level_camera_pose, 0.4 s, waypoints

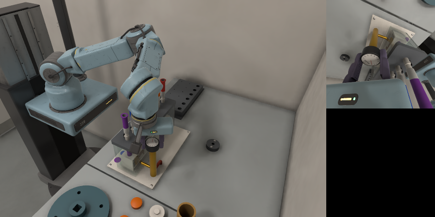R -49 490 456, 0 100 0, -100 0 -7, 40. Camera 1464, 0 62 79, 100 0 0
R488623364500600500400500493040

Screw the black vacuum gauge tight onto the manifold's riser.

R488623366500600500405500530031
